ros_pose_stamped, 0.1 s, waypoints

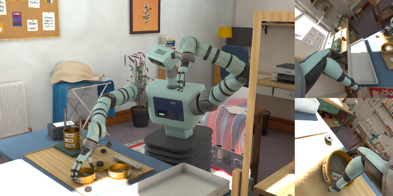R 759 -75 857, 0 0 -100, 100 -10 0, 81, tips 13 -15 101, 18 94 102, 3 92 104. L 449 238 1233, 0 0 -100, -96 -27 0, 81, tips 13 10 103, 18 -89 104, 3 -90 105. Base. Camera 1831 925 1557, -82 -52 -24, -53 85 1
right_pose: {position: {x: 0.7586, y: -0.0745, z: 0.8569}, orientation: {x: 0.741, y: 0.672, z: 0.002, w: 0.002}}
right_gripper: {position: 0.0806}
right_thumb: {thumb_x: 0.0131, thumb_y: -0.0149, thumb_z: 0.1007}
right_index: {index_x: 0.0181, index_y: 0.0937, index_z: 0.1016}
right_middle: {middle_x: 0.0031, middle_y: 0.0923, middle_z: 0.1044}
left_pose: {position: {x: 0.4493, y: 0.2382, z: 1.2331}, orientation: {x: 0.798, y: -0.602, z: -0.002, w: 0.000}}
left_gripper: {position: 0.0806}
left_thumb: {thumb_x: 0.0128, thumb_y: 0.0103, thumb_z: 0.1033}
left_index: {index_x: 0.0178, index_y: -0.0891, index_z: 0.1042}
left_middle: {middle_x: 0.0034, middle_y: -0.0896, middle_z: 0.1052}
base: {forward: 0.0000, left: 0.0000, turn_left: 0.000}

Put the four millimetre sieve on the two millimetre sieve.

right_pose: {position: {x: 0.7583, y: -0.0748, z: 0.8567}, orientation: {x: 0.741, y: 0.672, z: 0.000, w: 0.001}}
right_thumb: {thumb_x: 0.0128, thumb_y: -0.0009, thumb_z: 0.1042}
right_index: {index_x: 0.0170, index_y: 0.0826, index_z: 0.1056}
right_middle: {middle_x: 0.0032, middle_y: 0.0822, middle_z: 0.1063}
left_pose: {position: {x: 0.4499, y: 0.2383, z: 1.2329}, orientation: {x: 0.795, y: -0.607, z: -0.002, w: 0.000}}
base: {forward: 0.0008, left: 0.0002, turn_left: -0.001}
